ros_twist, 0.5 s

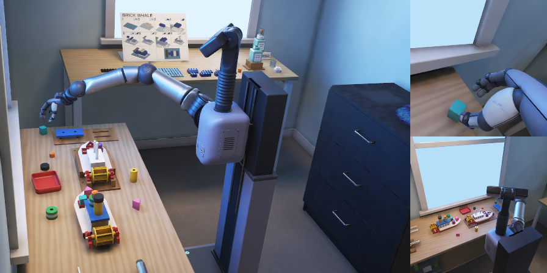R 662 -452 70, 42 23 -88, 48 -88 0, 37, tips 13 14 105, 20 64 106, 5 65 105, -8 34 55. Base. Camera 757 1561 1063, -34 -82 -46, -94 33 11

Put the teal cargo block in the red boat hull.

twist: {linear: {x: 0.025, y: 0.016, z: -0.063}, angular: {x: 0.01, y: 0.02, z: 0.02}}
gripper: {position: 0.025}
thumb: {thumb_x: 0.000, thumb_y: 0.013, thumb_z: 0.000}
index: {index_x: -0.001, index_y: -0.017, index_z: 0.000}
middle: {middle_x: 0.000, middle_y: -0.013, middle_z: 0.000}
ring: {ring_x: 0.000, ring_y: 0.000, ring_z: 0.000}
cmd_vel: {linear: {x: 0.000, y: 0.000}, angular: {z: 0.000}}
